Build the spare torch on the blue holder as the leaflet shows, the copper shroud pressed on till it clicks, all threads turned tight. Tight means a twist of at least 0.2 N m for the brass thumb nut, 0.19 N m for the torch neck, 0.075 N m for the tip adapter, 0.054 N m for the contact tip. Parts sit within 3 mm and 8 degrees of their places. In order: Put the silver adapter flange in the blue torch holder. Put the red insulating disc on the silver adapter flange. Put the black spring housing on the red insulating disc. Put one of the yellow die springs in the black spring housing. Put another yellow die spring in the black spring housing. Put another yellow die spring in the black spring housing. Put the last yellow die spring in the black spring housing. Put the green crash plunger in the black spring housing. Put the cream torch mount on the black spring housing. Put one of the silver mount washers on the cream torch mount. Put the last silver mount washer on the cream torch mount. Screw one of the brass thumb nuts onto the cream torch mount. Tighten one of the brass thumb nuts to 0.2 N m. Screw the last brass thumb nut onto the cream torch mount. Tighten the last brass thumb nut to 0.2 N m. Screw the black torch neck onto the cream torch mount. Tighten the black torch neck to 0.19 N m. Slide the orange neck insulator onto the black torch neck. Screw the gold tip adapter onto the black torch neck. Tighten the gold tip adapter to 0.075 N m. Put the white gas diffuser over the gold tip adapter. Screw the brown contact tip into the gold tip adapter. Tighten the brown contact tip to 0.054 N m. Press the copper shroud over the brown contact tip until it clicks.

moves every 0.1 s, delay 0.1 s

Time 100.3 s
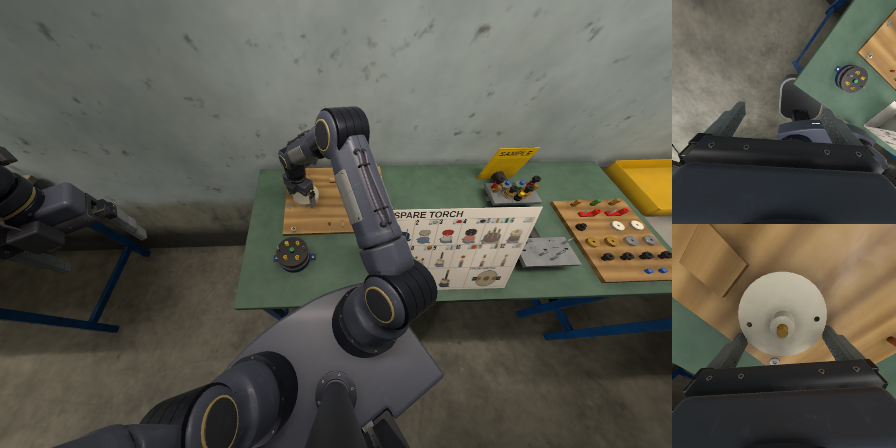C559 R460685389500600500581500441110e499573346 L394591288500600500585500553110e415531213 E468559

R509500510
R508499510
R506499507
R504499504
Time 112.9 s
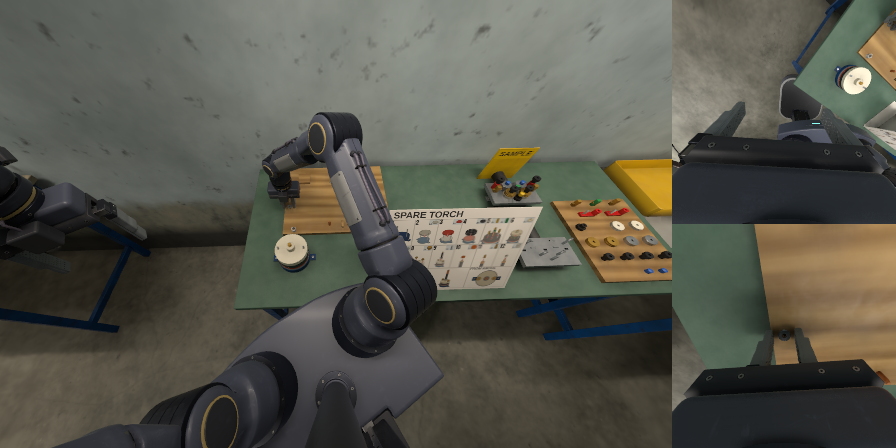C559 R448686381500600500600500505030e495575346 L394591288500600500585500553110e415531213 E468559

R501499499500501500482
hold
hold
hold
hold
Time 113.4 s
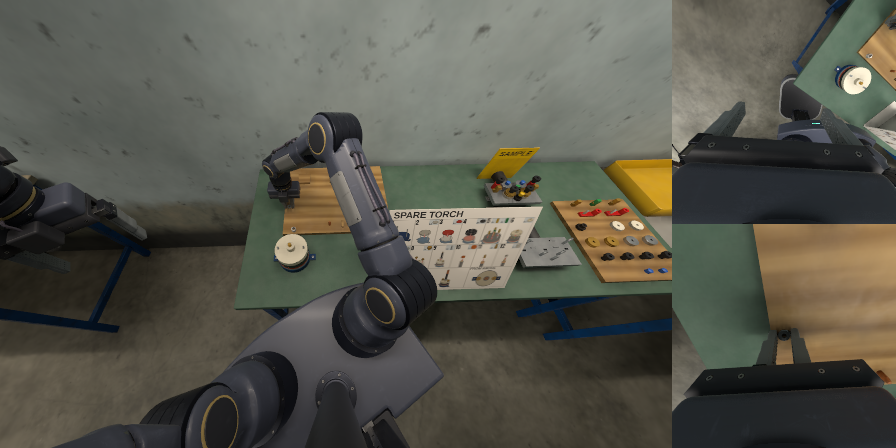C559 R448686380500600500600500504017e495575346 L394591288500600500585500553110e415531213 E468559

hold
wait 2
R501490499
R501479496
R500466486
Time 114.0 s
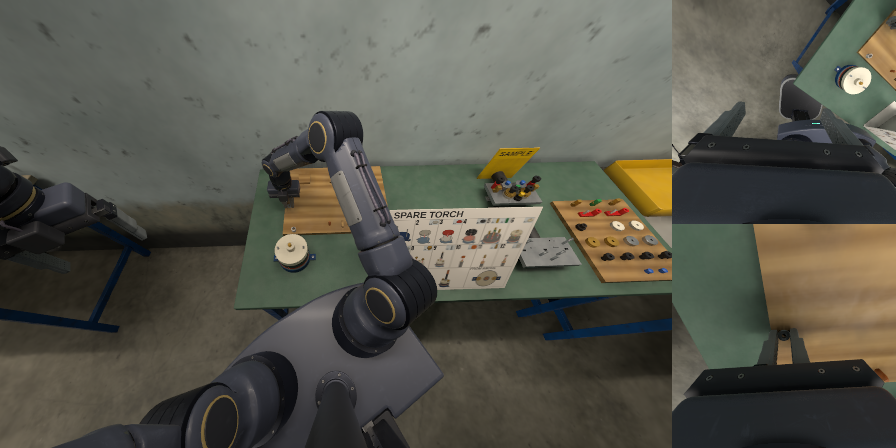C559 R448683380500600500600500504017e496574345 L394591288500600500585500553110e415531213 E468559

R500461473
R499465456
R500476443
R500484435
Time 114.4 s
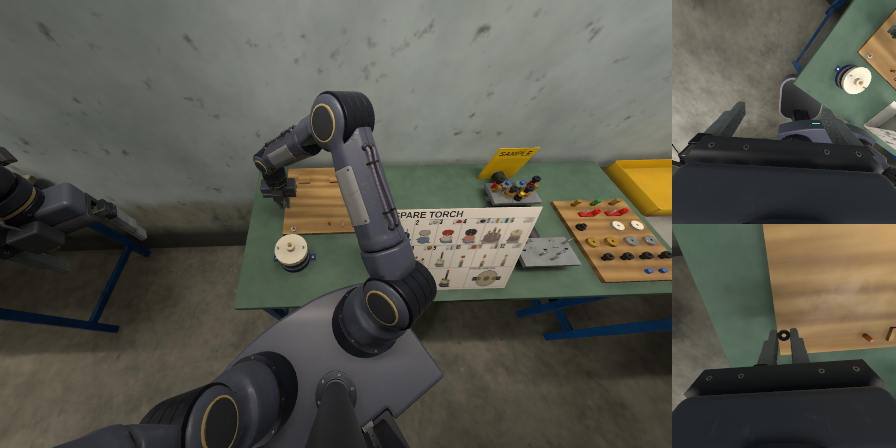C559 R448670367500600501600500504017e499561338 L394591288500600500585500553110e415531213 E468559

R501488435499500500500
R500490437e500479476
R500490440
R500493453
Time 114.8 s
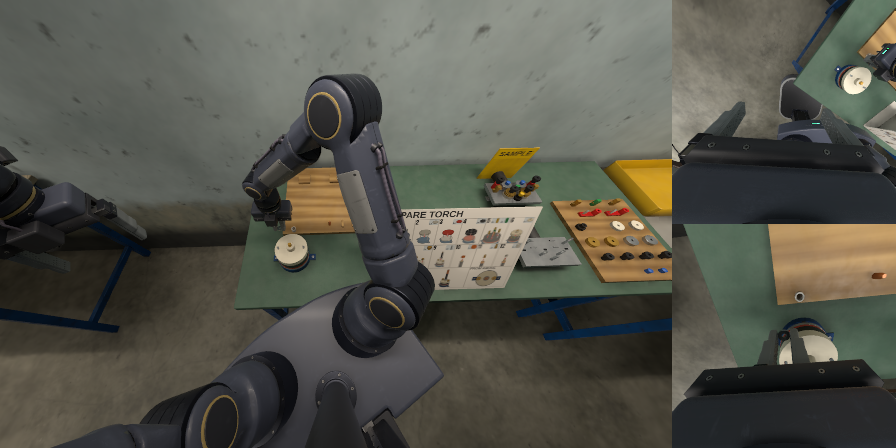C559 R448664340500600500600500504017e499548326 L394591289500600500585500553110e415531213 E468559

R500496464
R501501477
R501503488
R501503495
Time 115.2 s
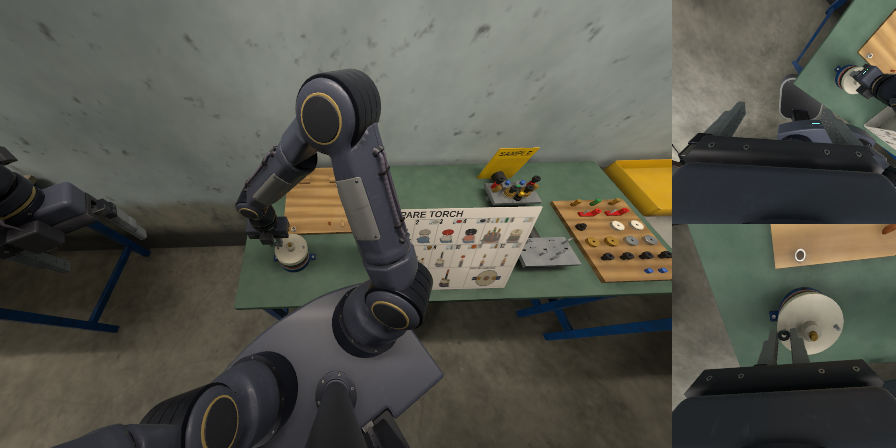C559 R448664327500600500600500504017e497544319 L394591289500600500585500553110e415531213 E468559

hold
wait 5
R501500500
R501501500
R501502500
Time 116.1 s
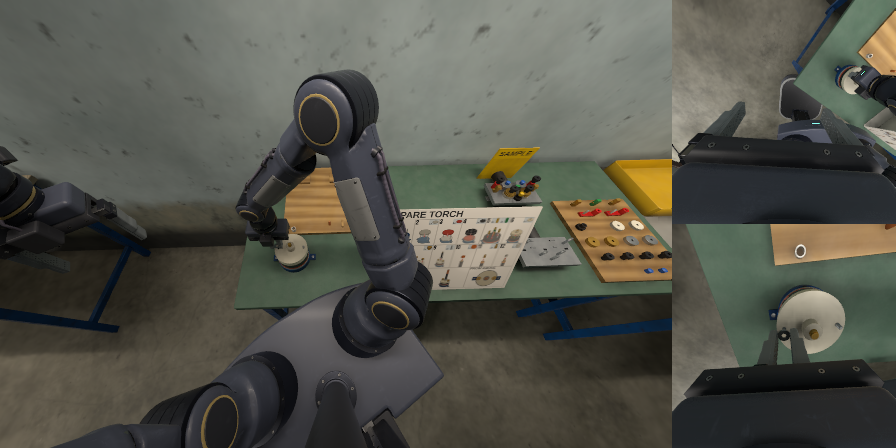C559 R448664326500600500600500504017e496544319 L394591289500600500585500553110e415531213 E468559

R501503499
R501504499
R501504499
R501504500
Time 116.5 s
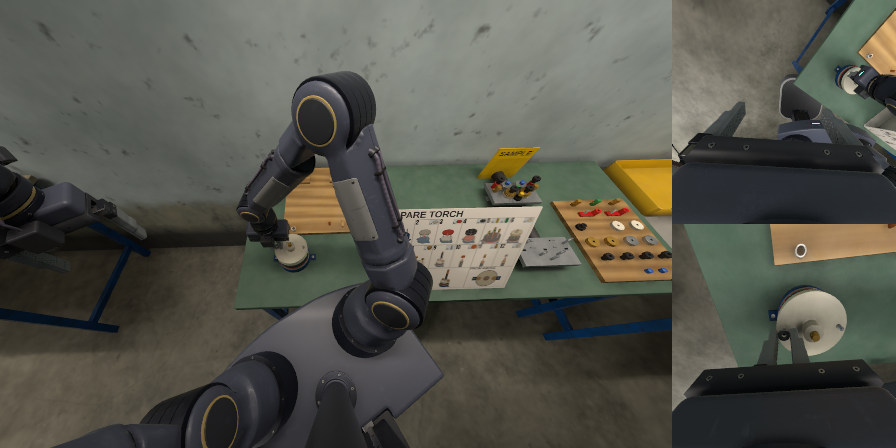C559 R448666326500600500600500504017e495545319 L394591289500600500585500553110e415531213 E468559

R501504500
R501504499
R501504499
R501504499
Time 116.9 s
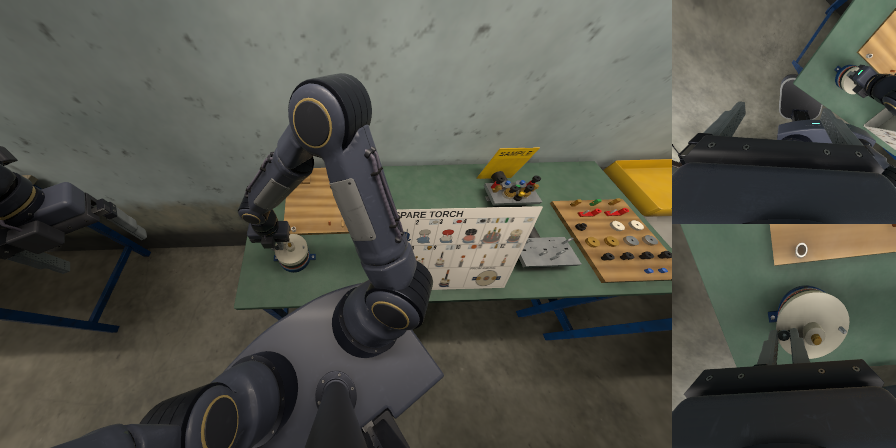C559 R448668326500600500600500504017e494546319 L394591289500600500585500553110e415531213 E468559

hold
R501501500
hold
hold
hold
